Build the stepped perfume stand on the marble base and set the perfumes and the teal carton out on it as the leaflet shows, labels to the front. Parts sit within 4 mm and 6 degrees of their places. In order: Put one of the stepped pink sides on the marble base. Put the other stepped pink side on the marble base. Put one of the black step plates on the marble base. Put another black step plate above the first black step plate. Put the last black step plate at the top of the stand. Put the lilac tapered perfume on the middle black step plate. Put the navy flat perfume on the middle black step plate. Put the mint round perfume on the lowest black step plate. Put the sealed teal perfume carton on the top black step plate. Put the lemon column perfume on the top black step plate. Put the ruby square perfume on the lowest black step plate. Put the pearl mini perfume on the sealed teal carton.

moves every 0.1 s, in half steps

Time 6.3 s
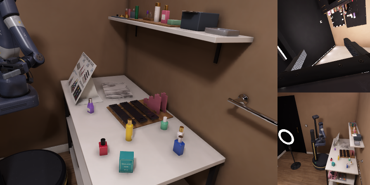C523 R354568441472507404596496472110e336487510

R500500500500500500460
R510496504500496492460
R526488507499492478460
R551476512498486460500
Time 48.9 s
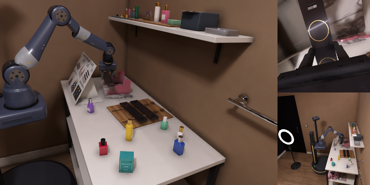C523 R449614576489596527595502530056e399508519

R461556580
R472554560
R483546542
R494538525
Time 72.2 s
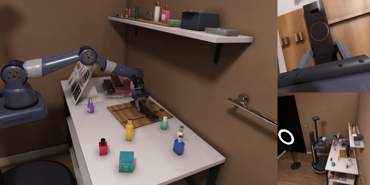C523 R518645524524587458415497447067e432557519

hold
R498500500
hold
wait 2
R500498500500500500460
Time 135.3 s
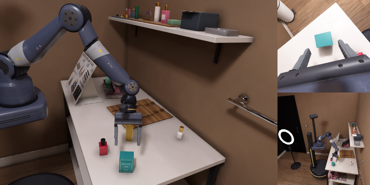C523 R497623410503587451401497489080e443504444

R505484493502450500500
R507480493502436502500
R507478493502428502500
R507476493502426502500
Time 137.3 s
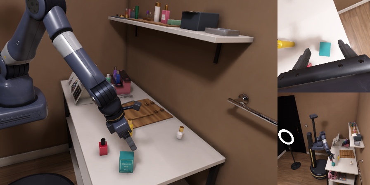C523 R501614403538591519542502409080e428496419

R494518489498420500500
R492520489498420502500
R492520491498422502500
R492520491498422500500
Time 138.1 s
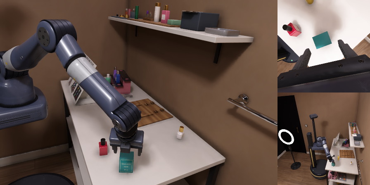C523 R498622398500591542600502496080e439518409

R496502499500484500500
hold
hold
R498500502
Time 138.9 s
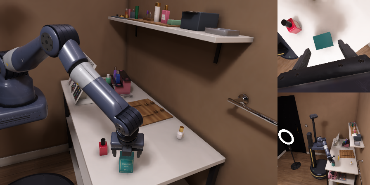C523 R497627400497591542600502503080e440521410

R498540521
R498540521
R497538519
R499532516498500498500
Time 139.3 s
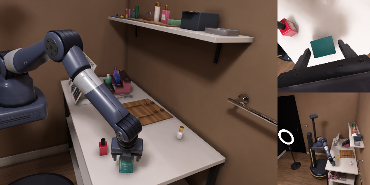C523 R497636404497591542600502503080e443525410

R498528514
R499516508
R498504502
hold
hold
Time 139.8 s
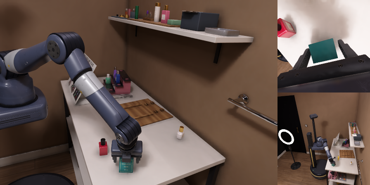C523 R497639406497591541600502503080e444526411

R498498500500500500460
R498498500500500500460
R498498500500500500460
R500498502500500500460
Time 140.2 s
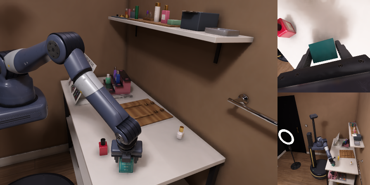C523 R497639406497591541600502503060e444526411

R500498502500500500460
R498498500500500500490
R498496500500500500490
R498482500500500500490
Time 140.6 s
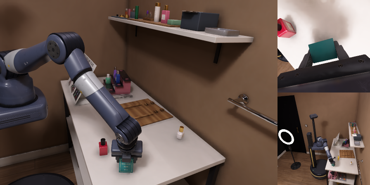C523 R497639406497591541600502503056e444526411

R498464502
R498458500
R498462500
R498476500
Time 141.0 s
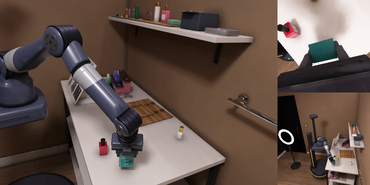C523 R497631405497591541600502503056e442521412

hold
hold
R510478496500504500500
R523456494500508500500
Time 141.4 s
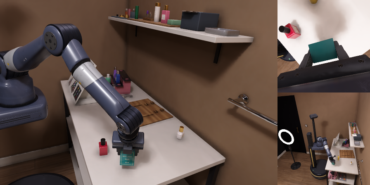C523 R499627405498591541600502501056e442520412

R537430504500514500500
R545412523500518500500
R538412556500520498500
R525428587500520500500
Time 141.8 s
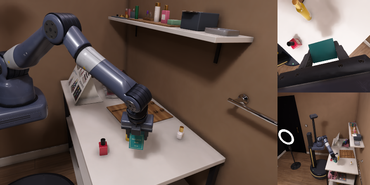C523 R507611413503591541599502487056e440512417

R511448610500522500500
R500466620500522500500
R491480623500522500500
R487486624500522500500
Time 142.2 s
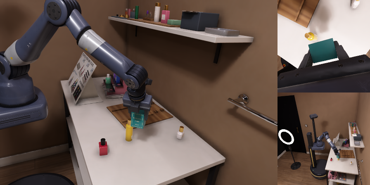C523 R507604438510592538596502471056e436499432

R485490624502522500500
R485490622502520500500
R485490622500520500500
R485488622500520500500
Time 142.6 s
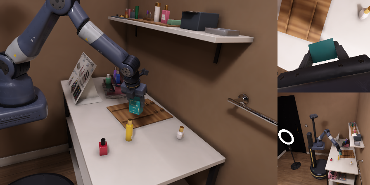C523 R505603462515592536590502458056e432491446

R485488624500522500500
R487490624500522500500
R487490622502520500500
R486490620502520500500
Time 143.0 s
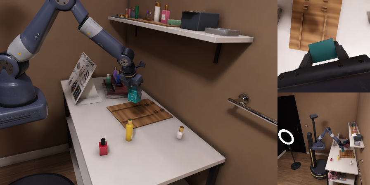C523 R502601492521592532581501442056e428488461

R484490620500522500500
R485490622500522500500
R487488622502522500500
R487490622502522500500
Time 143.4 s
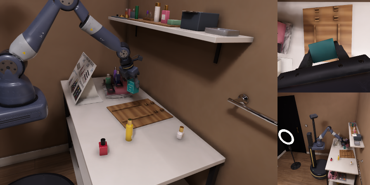C523 R499599518527592527571501429056e424488475

R485490622500522500500
R486488620500522500500
R486490620502522500500
R484490620502522500500
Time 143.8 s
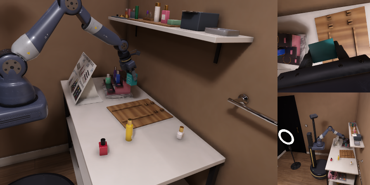C523 R496598545531593522558499419056e422492489

R482490621500522500500
R482490619500522500500
R480490617502522500500
R474490616502520500500
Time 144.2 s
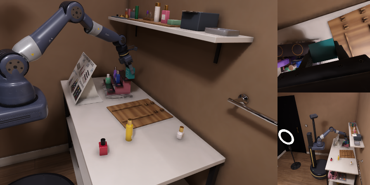C523 R493596568534593516546499411056e419502504

R465492616502520498500
R458496611502520498500
R457504591500518500500
R461514568500514500500
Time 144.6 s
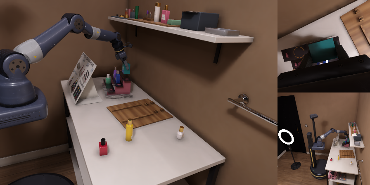C523 R484597593537592509531497405056e415516519

R479524540
R493528519
R501518504
R500504500
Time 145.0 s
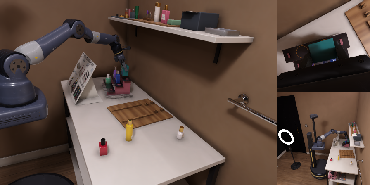C523 R482602598538592509529498404056e415523523

hold
R499498496
hold
hold
R502500498
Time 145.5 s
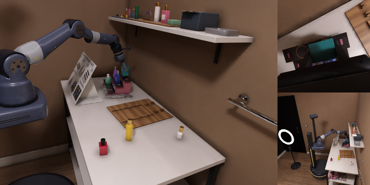C523 R482602598538592509529498404056e415523523

R504504497
R505508495500502500500
R505508495
R506508497
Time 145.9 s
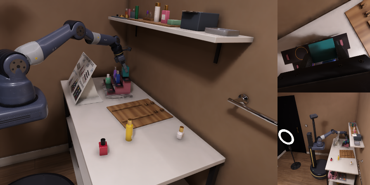C523 R483604597538592509528498404056e415525524

R504508497
R499508496
R497508496
hold
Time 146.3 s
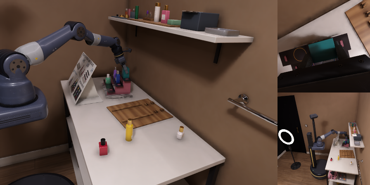C523 R483606597538592509528498404056e416526524

R500498498500500500500
hold
hold
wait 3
R499498496500500500520
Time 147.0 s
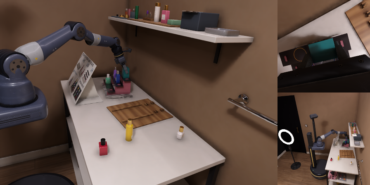C523 R483606597538592509528498404056e416526524

hold
R500498498
hold
hold
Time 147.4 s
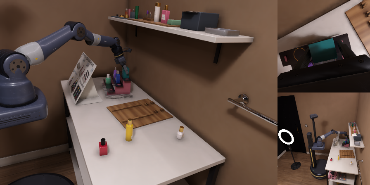C523 R483606597538592509528498404076e416526524

R495488497
R489472494
R480454491
R474440490
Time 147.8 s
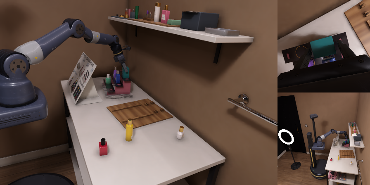C523 R481601597538592509528498404076e414521523

R474440490
R480454491
R489476494
R495490497
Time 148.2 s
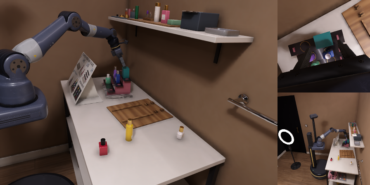C523 R477591596538592509528498404076e411513520

hold
hold
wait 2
R501496494
hold
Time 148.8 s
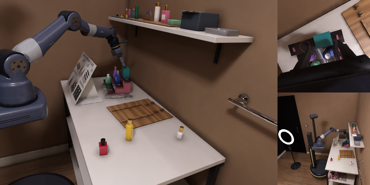C523 R477591595538592509528498404076e411513520

hold
hold
R499498474500510500486
R501498447502524500500
R501496413502540498500
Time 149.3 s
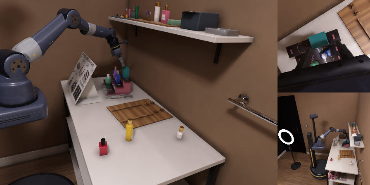C523 R477591590539592506520498402064e410509518

R499496387499552496500
R500498372499560494500
R501500366499564494500
R505504363497566494500
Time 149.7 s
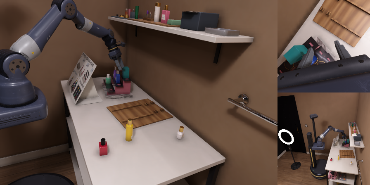C523 R478590564542590489478498403062e409497509

R509508363497566494500
R513514366497566496500
R518516367495566497500
R522520370495564497500
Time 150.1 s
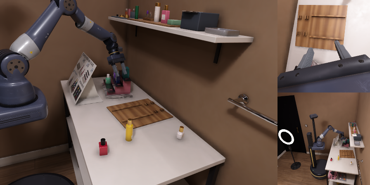C523 R480593536535588467434498425062e412494502

R524526372495564497500
R529530375493564497500
R534532380493564497500
R535536384494564499500
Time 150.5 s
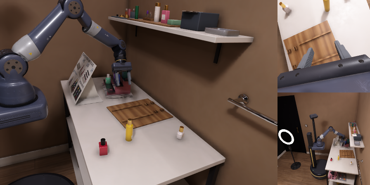C523 R487599509517585451407498464062e423497495

R537538386494564499500
R537538388494564499500
R537538388494564499500
R535540388496564499500
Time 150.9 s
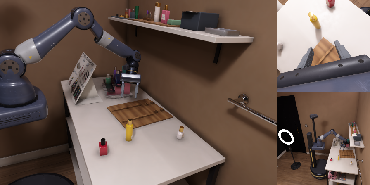C523 R495608485491583444401498512062e438509487

R534540393496562501500
R531542399494560501500
R527542410494556501500
R519534432496542501500
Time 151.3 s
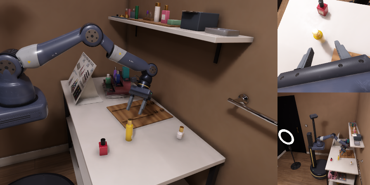C523 R502617464466580451417499555062e451525474

R509522456498526500500
R502512479500512500500
R499502494500504500500
R498498500
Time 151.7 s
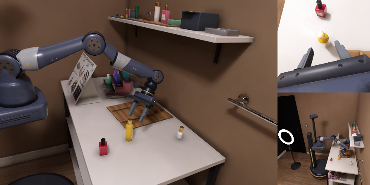C523 R503621458460580455424499565062e454531469

hold
R498500498
R495504495503508495500
R492508491509518492500
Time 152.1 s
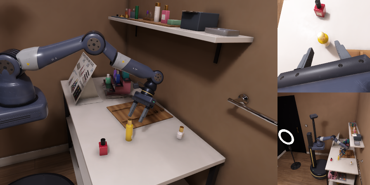C523 R503621457460581458427499568062e454530469

R490514488510522490500
R487522484508520490500
R485528484505514493500
R483532485
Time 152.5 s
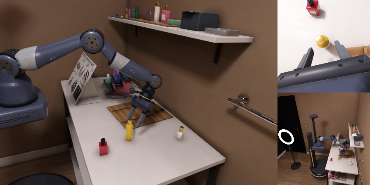C523 R500627454460585467436500577062e454528464

R481536485
R481536485
R483532487
R486526488
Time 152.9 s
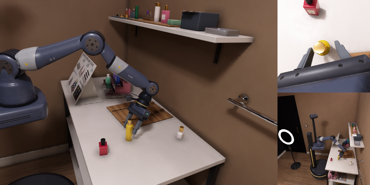C523 R497634451460585467436499577062e455529463

R491514493
hold
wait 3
R498498500
R496498503
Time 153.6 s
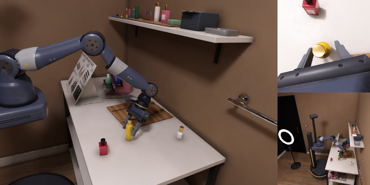C523 R496636451460585467436499577062e455530462

hold
hold
hold
R498498498500500500460
R498498498500500500460
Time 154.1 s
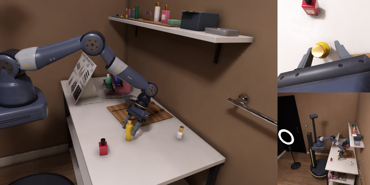C523 R496636451460585467436499577057e455530463

R498498500500500500460
R500498500502500500460
R498498500502500500462
R498500498500500500500
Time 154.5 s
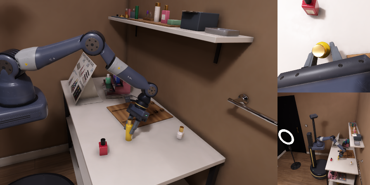C523 R496636451460586468436499577035e455529462

R498490500
R498472500
R498460500
R498456500
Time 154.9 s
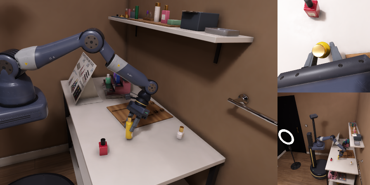C523 R496631451460586467436499577035e454526462

R498468500
R498484500
hold
hold
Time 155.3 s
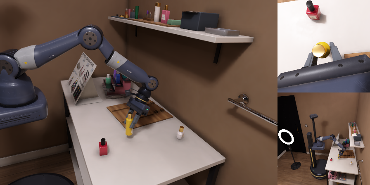C523 R496627451459585467436499577035e453524462

R493488517500486500500
R487480541500472500500
R480466571500456500500
R475458588500444500500
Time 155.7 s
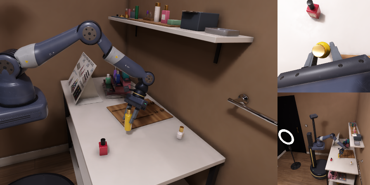C523 R494625457464585462426499567035e449518469

R471452602500436500500
R472450606500432500500
R472448610502430500500
R472450608502432500500
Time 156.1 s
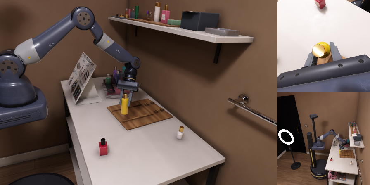C523 R488613482490586449401498517035e436505485

R474452608500434500500
R477450612500432500500
R479448615500430500500
R483450615502432502500
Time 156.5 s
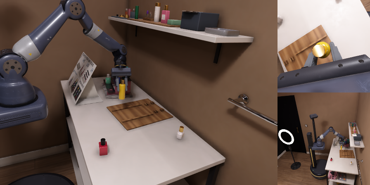C523 R483603507516586451406498466035e422496495

R488450618502432502500
R492450617500432500500
R497448620500430500500
R499448622502432500500
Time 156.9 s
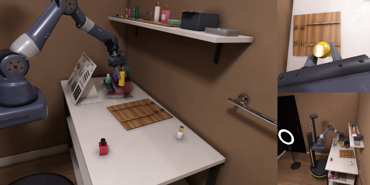C523 R482592533537587466436497423035e412493501

R499448622502432500500
R499448620502432500500
R497448622502430500500
R497450622502430500500
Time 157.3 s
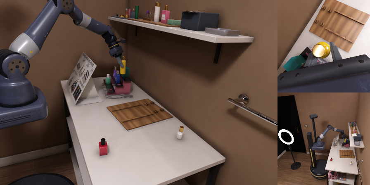C523 R482583557547587486475498403035e407493505

R495450623502432500500
R495450625502432502500
R492462627502430502500
R490480628502430500500
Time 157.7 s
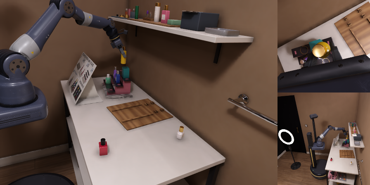C523 R480573588545588514533499406035e407498511

R485514622502430500500
R480548609502430500500
R482574593502432500500
R482582572502440500500
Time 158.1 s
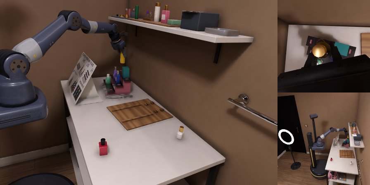C523 R476582613531588535576499435035e412515521

R488576549502460502500
R495562531502478502500
R503550516
R505538507
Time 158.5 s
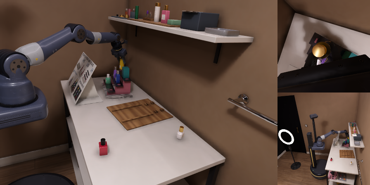C523 R474595621522588542588500452035e415530526

R504520501500500500500
hold
hold
hold
R499498496
